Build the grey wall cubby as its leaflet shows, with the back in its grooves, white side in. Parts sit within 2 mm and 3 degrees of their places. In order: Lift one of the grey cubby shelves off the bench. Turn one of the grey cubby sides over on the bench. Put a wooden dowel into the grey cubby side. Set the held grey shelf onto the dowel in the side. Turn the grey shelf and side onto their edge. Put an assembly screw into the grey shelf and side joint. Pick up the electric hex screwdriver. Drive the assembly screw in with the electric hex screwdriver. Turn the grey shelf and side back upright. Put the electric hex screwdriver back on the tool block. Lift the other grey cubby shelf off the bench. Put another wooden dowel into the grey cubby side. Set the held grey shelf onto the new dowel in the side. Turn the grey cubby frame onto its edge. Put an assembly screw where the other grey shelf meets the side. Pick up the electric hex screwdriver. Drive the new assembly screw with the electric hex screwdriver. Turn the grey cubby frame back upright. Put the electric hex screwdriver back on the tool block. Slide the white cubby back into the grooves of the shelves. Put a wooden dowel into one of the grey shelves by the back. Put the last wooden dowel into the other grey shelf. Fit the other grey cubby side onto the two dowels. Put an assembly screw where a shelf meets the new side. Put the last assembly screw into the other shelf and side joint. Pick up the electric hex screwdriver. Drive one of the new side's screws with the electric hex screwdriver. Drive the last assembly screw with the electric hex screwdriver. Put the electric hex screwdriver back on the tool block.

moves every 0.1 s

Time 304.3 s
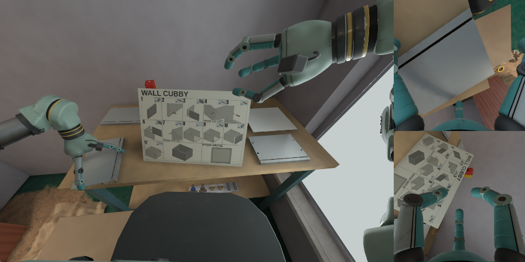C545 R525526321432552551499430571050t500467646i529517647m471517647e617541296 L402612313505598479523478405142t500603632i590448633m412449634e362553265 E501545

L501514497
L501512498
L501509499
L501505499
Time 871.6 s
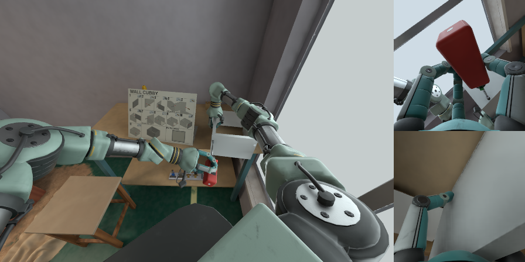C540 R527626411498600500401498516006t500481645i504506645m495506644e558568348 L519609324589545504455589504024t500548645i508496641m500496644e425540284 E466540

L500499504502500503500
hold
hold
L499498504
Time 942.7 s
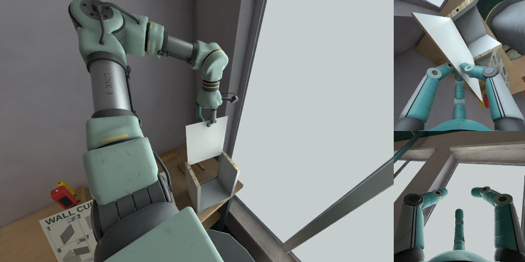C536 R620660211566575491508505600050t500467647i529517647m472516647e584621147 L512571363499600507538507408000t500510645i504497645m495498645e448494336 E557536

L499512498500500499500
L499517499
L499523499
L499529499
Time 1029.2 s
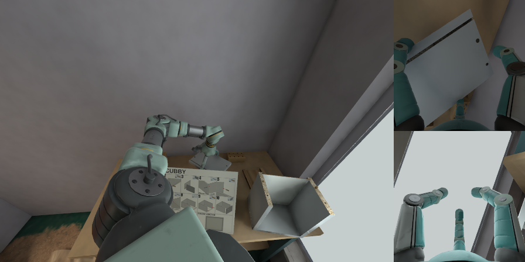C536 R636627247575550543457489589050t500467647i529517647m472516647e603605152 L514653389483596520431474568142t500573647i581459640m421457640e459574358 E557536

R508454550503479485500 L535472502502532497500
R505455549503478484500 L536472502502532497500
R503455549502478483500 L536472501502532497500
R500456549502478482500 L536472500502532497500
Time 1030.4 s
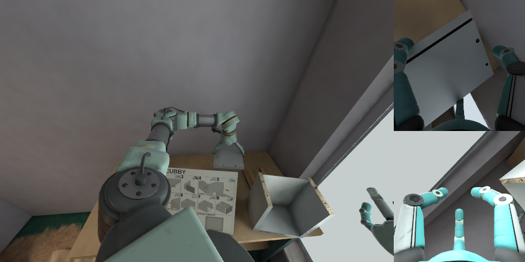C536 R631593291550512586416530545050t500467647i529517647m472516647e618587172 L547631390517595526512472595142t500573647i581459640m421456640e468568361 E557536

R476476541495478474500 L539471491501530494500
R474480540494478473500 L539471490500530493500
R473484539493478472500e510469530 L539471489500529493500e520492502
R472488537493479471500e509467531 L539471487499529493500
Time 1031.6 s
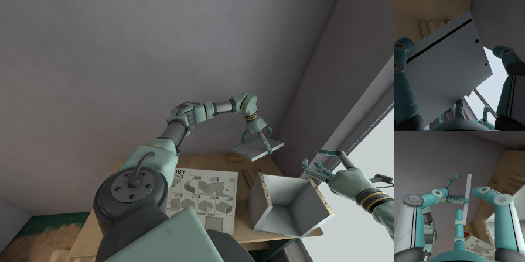C536 R607587326492521597473594478050t500467647i529517647m472516647e622557200 L586607375551585489575463555142t500573647i581459640m421455640e487563360 E557536

R489509525486479470500 L540476469493519491500
R493508524487480472500 L533479473494515492500
R496507522487481474500 L525484478495511494500
R499505517489484479500 L514489486497507496500m568507503
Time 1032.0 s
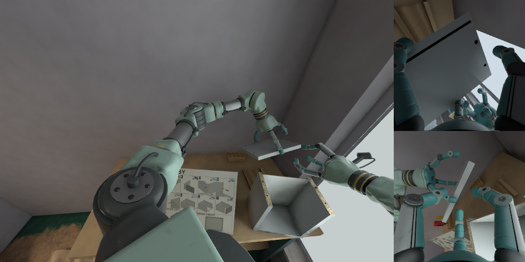C536 R604591334480538590507593463050t500467647i529517647m472516647e618546212 L596601367555580475580460545142t500573647i581459640m422451639e497563358 E557536

R499503512492488485500
R500500506495493491500
Lm568510504
Lm567511504
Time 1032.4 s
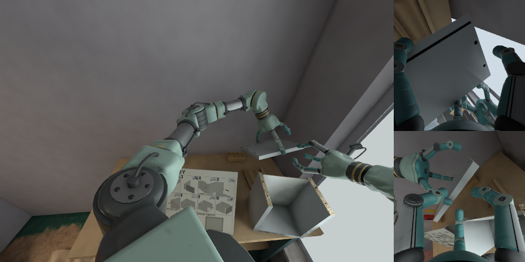C536 R604592337477545586520589459050t500467647i529517647m472516647e616543218 L598600366555579473580459543142t500573647i581459640m422450639e498563358 E557536

hold
Lm567512504
Lm567513504
Lm566513505
Lm566514505
R498498498
Lm565515505
hold
Lm565516505
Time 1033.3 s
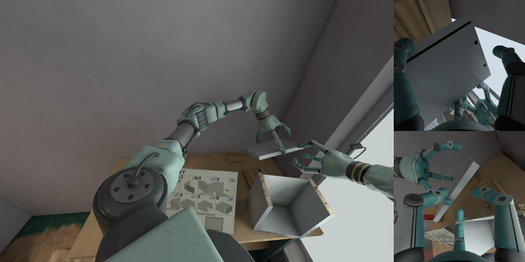C536 R604592337477545586520589459050t500467647i529517647m472516647e615542218 L598600366555579473580459543142t500573647i581459640m421451639e498563358 E557536

Lm564516506
Lm564517506
hold
hold
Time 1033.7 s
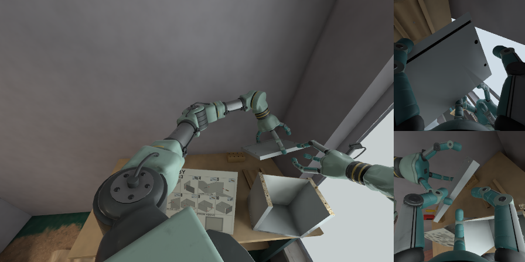C536 R604592337477545586520589459050t500467647i529517647m472516647e615542218 L598600366555579473580459543142t500573647i581458640m420453639e498563358 E557536

Li430502503m564516506
hold
Li430502502
hold
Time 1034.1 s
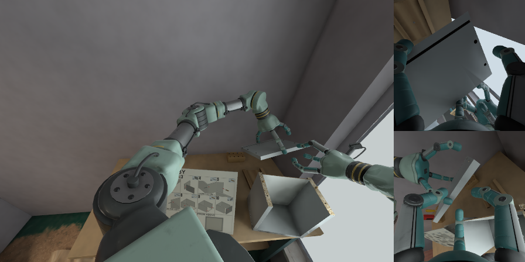C536 R604592337477545586520589459050t500467647i529517647m472516647e615542218 L598600366555579473580459543142t500573647i580457640m420455639e498563358 E557536

Li430503502
hold
hold
Lm566514506
Lm566513506
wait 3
R496500500500501500500 Lm566512505
R493503504500502501500t500502500i497499500m502499500
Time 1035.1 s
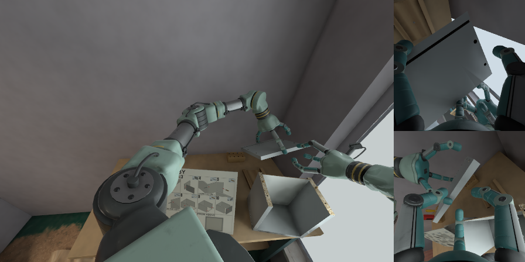C536 R604592337477545586520589459050t500467647i529517647m472516647e615542218 L598600366555579473580459543142t500573647i579456640m419455639e498563358 E557536

R489508513500503501500t500507498i491495497m509495497 Lm567512505
R488512522500503501500t500502500i498499500m502499500
R487516530t500508498i490494497m510494497 Lm567511505
R488517534t500498501i503501501m497502501
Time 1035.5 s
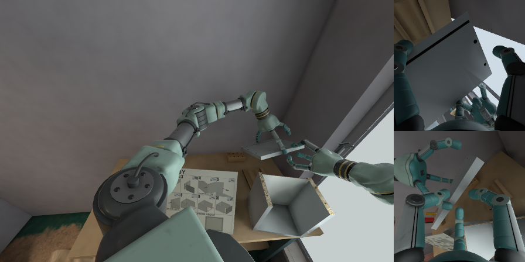C536 R602595343479545587518589458039t500472646i524514646m476513646e612544224 L598600366555579473580459543142t500573647i580456640m419455639e498563358 E557536

R489518535
R490517534i505503502
R492515529
R493512524
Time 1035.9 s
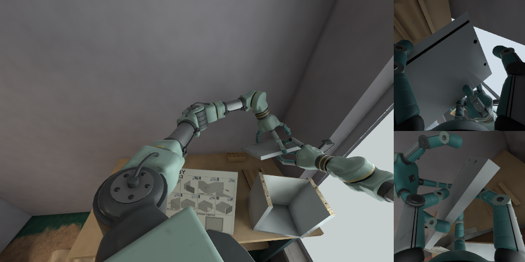C536 R599601352479545587518589458043t500470647i526515646m474515646e606552234 L598600366555579473580459543142t500573647i580456640m419455639e498563358 E557536

R494508517 L499497497m568510505
R495505511
hold
hold
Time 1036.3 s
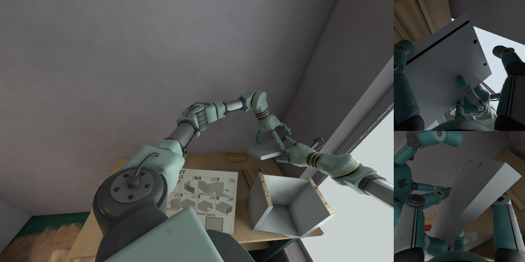C536 R598604359479545587518589458044t500470647i526515647m474515646e602556239 L598600365555579473580459543142t500573647i580456640m420455639e499563358 E557536

hold
hold
Lm568509504
hold
hold
R499497497
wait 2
Rt500501500i499499500
Rt500505500i495497500m504498500
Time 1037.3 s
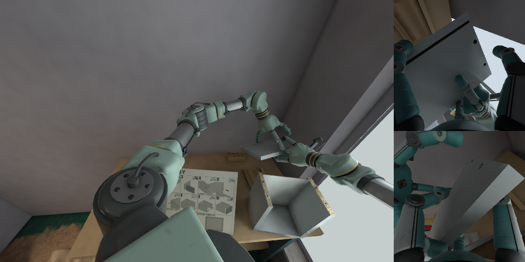C536 R597604359479545587518589458044t500470647i526515647m474515646e602556239 L598600365555579473580459543142t500573647i580456640m420454639e499563358 E557536

hold
Rt500505500i495497500
Rt500505500i495497500m504498500
Rt500505500i495497500m503498500
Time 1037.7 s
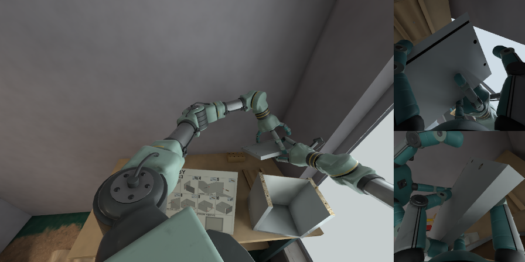C536 R598604359479545587518589458033t500476647i521512647m478513646e602556239 L598600365555579473580459543142t500573647i580456640m420454639e499563358 E557536

Rt500505500i495497500m503498500 Lm568509504
Rt500505500i495497500m504498500
Rt500505500i495497499m504498500
Rt500500499i494497499m504498500
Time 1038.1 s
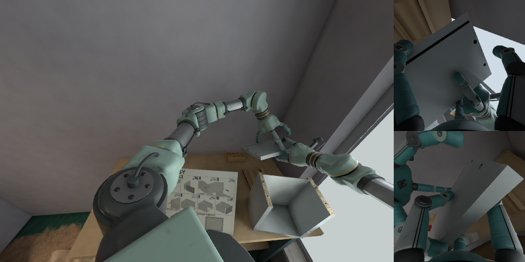C536 R598604359479545587518589458024t500480647i517510647m481511646e602556239 L598600365555579473580459543142t500573647i580456640m420454639e499563358 E557536

Rt500499499i494496499m504498500
Rm504497500
Ri495496499m504497500
Ri500499499m504497500
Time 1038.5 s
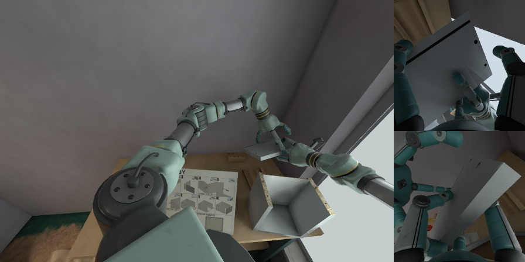C536 R598604359479545587518589458019t500479647i512508647m485509647e602556239 L598600365555579473580459543142t500573647i580456640m420454639e499563358 E557536

Rm504497500
Rm505497500
Rm505496500
Rm506496499
Rm506495499
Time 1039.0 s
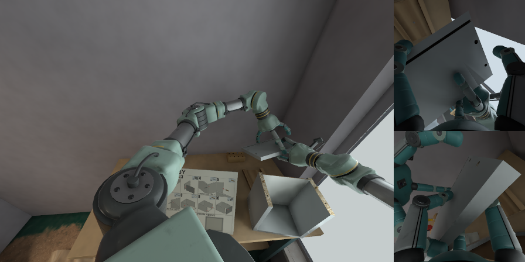C536 R597604359479545587518589458017t500478647i512508646m490507648e602556239 L598600365555579473580459543142t500573647i580456640m420454639e499563358 E557536

Rt500501500m507495498
Rt500511496i487492493m515489490
Rt500528484i468481474m533479468
Rt500541469i458475451m541473444
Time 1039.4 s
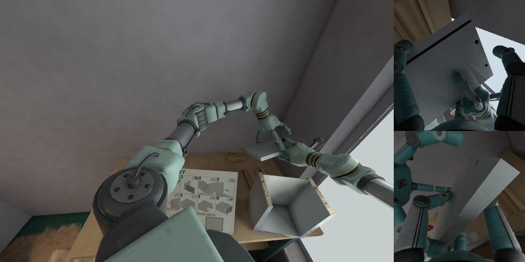C536 R597604359479545587518589458010t500479647i509506645m496506647e602556239 L598600365555579473580459543142t500573647i580456640m420454639e499563358 E557536

Rt500542467i460476449m540473443
Rm540473442
Ri461475450m540473443 Lm568510504
hold
hold
Lm568510505
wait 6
Lm568511505
hold
hold
Lt500506499i445494507m553501509
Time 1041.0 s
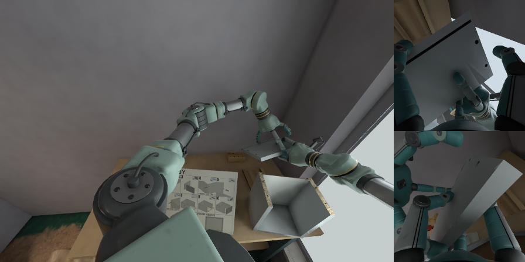C536 R597604359479546587518589458007t500481645i506506643m497506645e602556240 L598600365555579473580459543142t500573647i580456640m420454639e498563358 E557536

Lt500526489i454489505m544496507
Li456488504m542495507
R501497497501501500500 Li458492505m542497507
Lt500506496i458493505m541498508
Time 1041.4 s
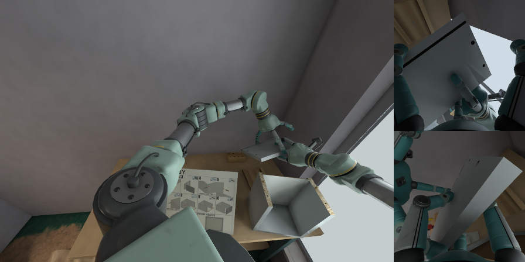C536 R596604359479546586518589457007t500481645i506506643m497506645e602556240 L598600366556579473580458543142t500596637i580446638m418449638e499563358 E557536

L497498497499500501500i459496506m540499508
Li461498506m539499508
Li462500507m538500508
Li463501508m537500508
Li464502508m536500508
Li465502509m535500508
Li466503509m534500508
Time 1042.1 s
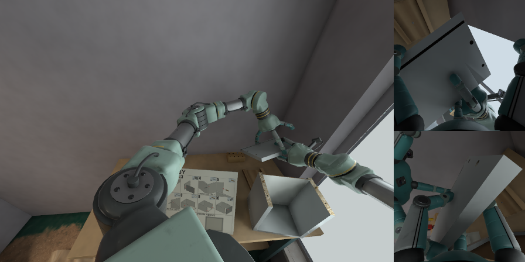C536 R596604359479545586517589458007t500481645i506506643m497506645e602556240 L598600365556579473580458544142t500599635i580444636m419449637e499563358 E557536

Li467504509m533500508
Li468504509m532501508
Li469504509m530501508
Lt500503498i473503509m526499507
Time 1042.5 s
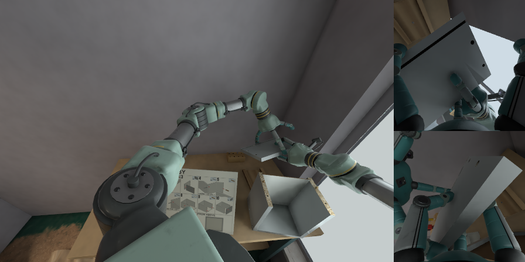C536 R596604359479545587517589458007t500481645i506506643m497506645e602556240 L598600365556579473580458544142t500599635i580447636m419449637e499563358 E557536

L496497498t500504497i476502509m523498507
L495495499i477501508m521498506
L491489501i479501508m520498506
L486482503i481501507m518498506
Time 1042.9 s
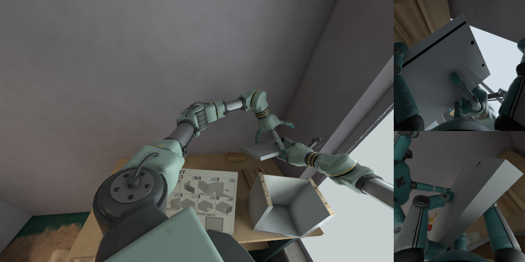C536 R596604359479545587517589458006t500481645i505506643m496506645e602556240 L598599366556579473580458544142t500603632i580448637m419449637e498562358 E557536

L478472506i483500507m516498506
Rt500540469 L470464508i486500506m515497505
L462461507i505500499m489499496
L452462506i519499492m481499492
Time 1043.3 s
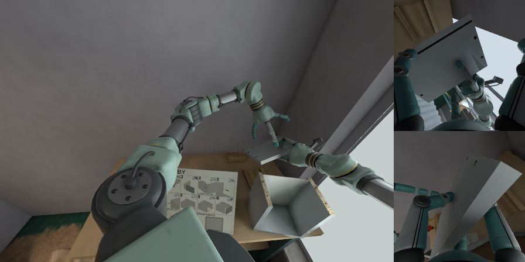C536 R597604359480545587518589458007t500482644i506507644m498507645e602557239 L589590369555579473580459544142t500603632i570448643m428446641e492558360 E557536

L441465503i520499490m481500491
L432469499i516500492m487502494
L427472497
L424474495
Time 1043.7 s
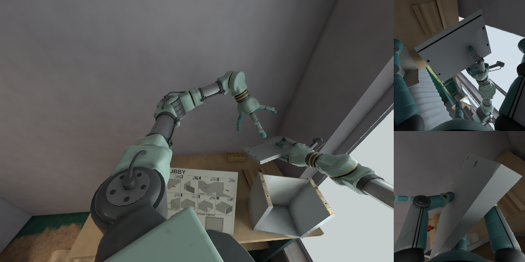C536 R598604359480545587518589458007t500482644i506507644m498507645e602557239 L569581370555579473580459544142t500603632i588448634m411448633e475554361 E557536

L423475495i502500499
L423475494
L425475495
L429476495
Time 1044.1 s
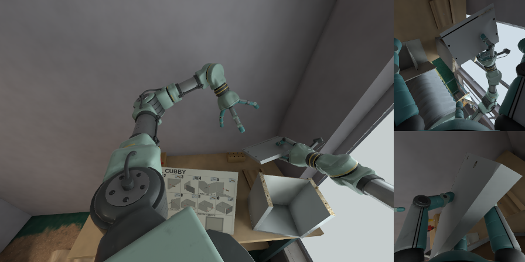C536 R598604359480545587518589458007t500482644i506507644m498507645e602557239 L547573369555579473580459544142t500603632i589448633m411448633e455552359 E557536

L440480496
L454485496
L472490497
L486494497
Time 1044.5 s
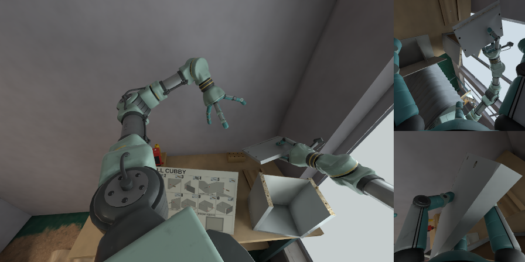C536 R598604359480545587518589458007t500482644i506507644m498507645e603557239 L533569369555579473580459544142t500603632i589448633m411448633e443550356 E557536

hold
hold
hold
hold
hold
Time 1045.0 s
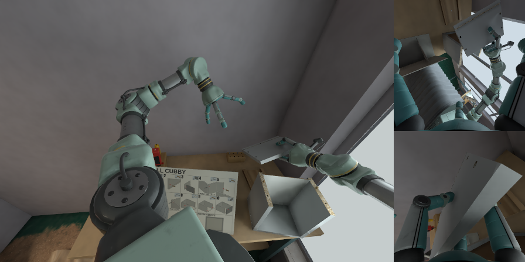C536 R598604359480545587518589458007t500482644i506507644m498507645e602557239 L532569368555579473580459544142t500603632i589448633m411448633e441550355 E557536

hold
hold
L499499497
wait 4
R499497497 Lt500497503i498501502m502501502
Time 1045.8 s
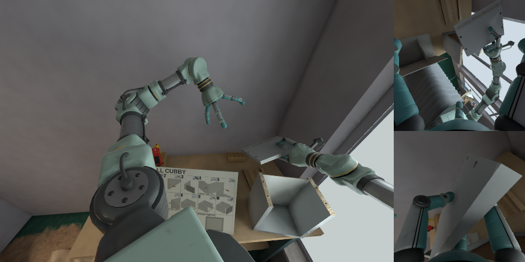C536 R598604359480545587518589458007t500482644i506507644m498507645e602557239 L532569368555579473580459544142t500603632i589448633m411448633e441550355 E557536

L500498498t500491507i492505506m508505506
Lt500484512i486508511m514508511
Lt500482511i484509511m516509511
Lt500486508i488507508m512507508
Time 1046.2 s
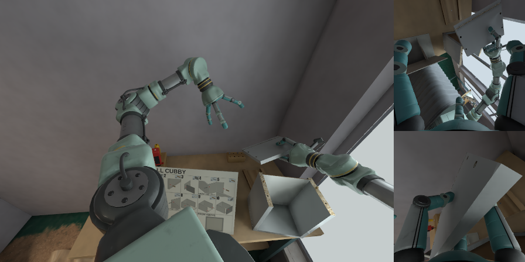C536 R598604359480545587518589458007t500482644i506507644m498507645e602557239 L532569368555579473580459544142t500589643i578455642m422455642e441550355 E557536

Ri462475450m538472443 Lt500493504
Lm503502502
Ri463475450m537472443
R499497497500500501500
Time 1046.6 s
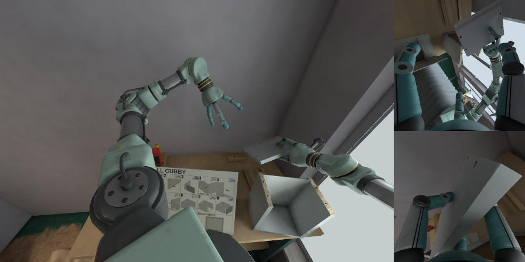C536 R598604359480545587518589458007t500482644i506507643m498507645e602557239 L532569368555579473580459544142t500582647i572459646m428459646e441550355 E557536

R498497497500502503500m538472443
R498496496500504507500i462475450
R496495495500508514500
R495494494500511520500
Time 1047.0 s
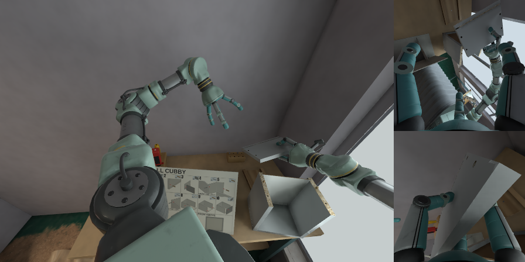C536 R598604359480544587512590457007t500482644i507507643m498507645e603556239 L532569368555579473580459544142t500582647i572459646m429459646e441550355 E557536

R494494493500514526500m538472443
R495494493500516529500i461475450m539472443
R495494492500516531500
R495493492500516532500
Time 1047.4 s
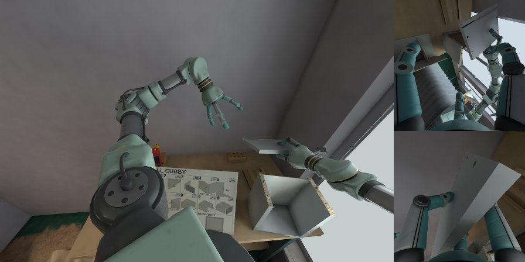C536 R596603357483539591476588458007t500482644i507507643m498507645e605556236 L532569368555579473580459544142t500582647i572459646m429459646e441550355 E557536

R495493491501515532500
R495493491501515533500
R496493491501515533500
R495492491501514533500
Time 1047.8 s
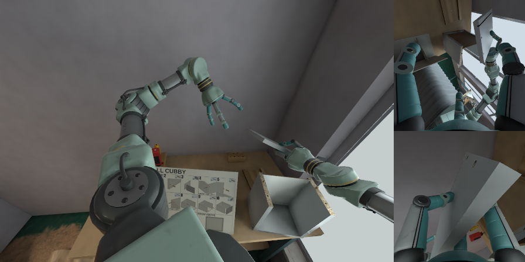C536 R595601355485532593442574465007t500482644i507507643m498507645e607558233 L532569368555579473580459544142t500582647i572459646m429459646e441550355 E557536

R496492490501514533500
R495491489502513533500
R496492489502513533500
R496491488502512533500
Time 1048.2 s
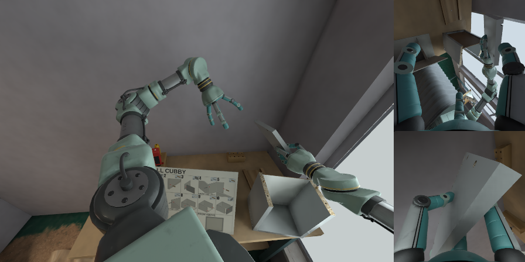C536 R594599353489527596416549476007t500482644i507507643m498507645e610563229 L532569368555579473580459544142t500582647i572459646m429459646e441550355 E557536

R496491488503512533500
R497490488503511534500
R496490487503511534500
R497490487503511534500
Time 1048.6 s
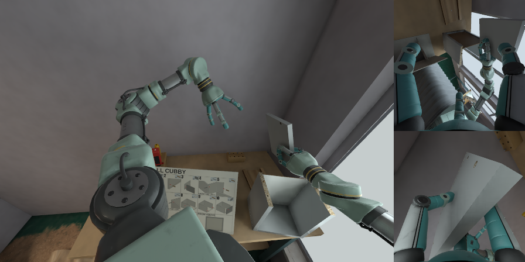C536 R594597350492521597402518488007t500482644i507506643m498507645e611570224 L532569368555579473580459544142t500582647i572459646m429459646e441550355 E557536

R497490486504510534500
R497490486504510534500
R497489485505509534500
R497489485505509534500
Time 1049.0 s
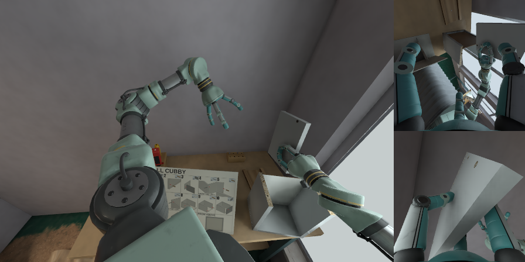C536 R593594346496515599402482499007t500482644i507506643m498507645e611579220 L532569368555579473580459544142t500582647i572459646m429459646e441550355 E557536

R498489485505509534500
R498489484505509534500
R498488484505508534500
R498488483506508534500
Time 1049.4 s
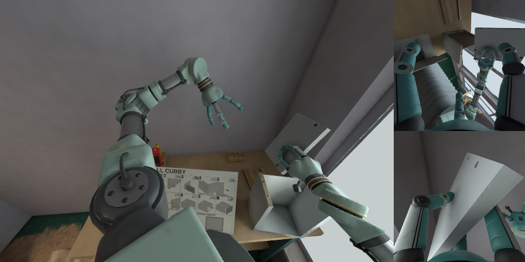C536 R593592343500511599412453505007t500482645i506506643m498507645e609591215 L532569368555579473580459544142t500582647i572459646m429459646e441550355 E557536

R498488483506507534500
R498488482506507534500
R498488482507506534500
R499488482507506534500
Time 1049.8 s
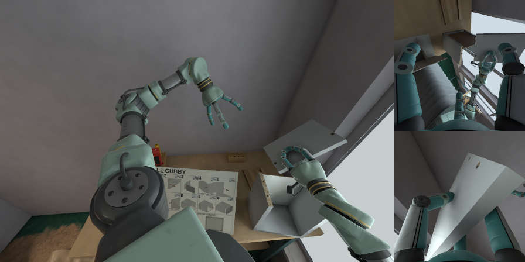C536 R592588338505505600438422507007t500482645i506507643m497507645e604602212 L532569368555579473580459544142t500582647i572459646m429459646e441550356 E557536

R499488481508506534500
R499487481508506534500
R499487480508506534500
R499487480508505534500
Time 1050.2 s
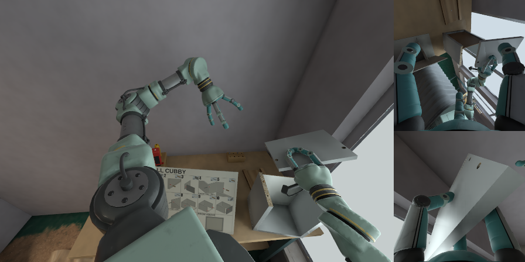C536 R592585332511500599470405503007t500482645i506507643m497507645e596612210 L532569368555579473580459544142t500582647i572459646m429459646e442550356 E557536

R499488479509504533500
R500488480509504531500
R500490482508503526500
R500491486506503520500
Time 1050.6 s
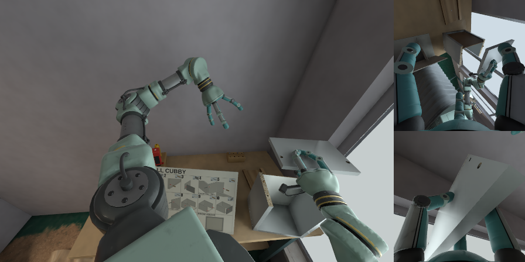C536 R592582328514496599499400496006t500482645i506507643m497506645e587621209 L532569368555579473580459544142t500582647i572459646m429459646e442550356 E557536

R500494491504502512500
R499495495502501506500
R499497497
hold
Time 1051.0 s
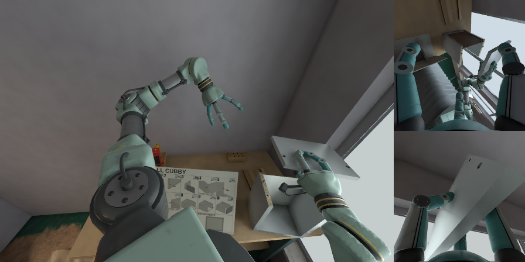C536 R593581326516495599510401493006t500482645i506507643m497506645e583624209 L533569369555579473580459544142t500582647i572459646m429459646e442550356 E557536

hold
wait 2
R498503496500500498500
R497511492
R494524486500500497500
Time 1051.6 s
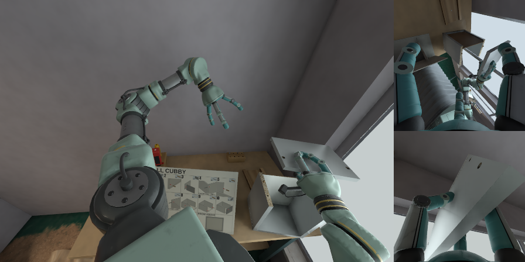C536 R592583325516495599509401494006t500482645i506507643m497506645e583624208 L532569368555579473580459544142t500582647i572459646m429459646e442550356 E557536

R492536480499499496500
R490546476499499495500
R489551474499499494500
R490552476499499494500
